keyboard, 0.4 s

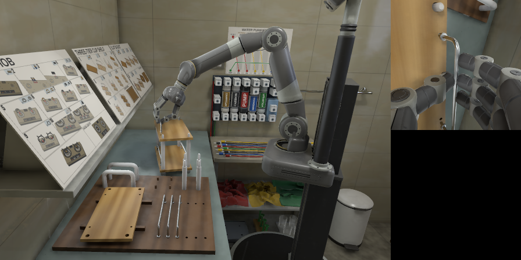R -159 387 1245, -50 86 -11, -83 -52 -19, 0, tips 0 -13 175, 30 10 178, 0 10 178, -30 10 178. Camera 647, 1 33 94, 100 -3 0

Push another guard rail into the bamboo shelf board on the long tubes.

> a3 f7 w1 k1 j1
